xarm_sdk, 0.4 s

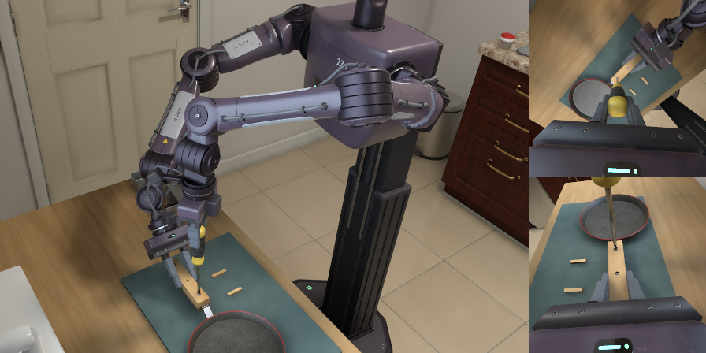R 564 91 55, -8 73 -68, 99 10 0, 30. L 559 150 240, 0 0 -100, -71 -70 0, 29. Base. Camera 925 927 1042, -45 -67 -60, -86 51 7
right.set_servo_cartesian([563.9, 91.0, 55.1, -179.9, -47.1, 95.8])
right.set_gripper_position(229)
left.set_servo_cartesian([558.9, 149.8, 239.9, 179.9, -0.1, -45.2])
left.set_gripper_position(221)
base.move(0.0, 0.0, 0.0)

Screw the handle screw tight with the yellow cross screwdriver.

right.set_servo_cartesian([564.2, 91.1, 55.0, -180.0, -47.0, 95.9])
right.set_gripper_position(0)
left.set_servo_cartesian([557.2, 149.6, 239.1, 179.9, -0.2, -96.8])
left.set_gripper_position(4)
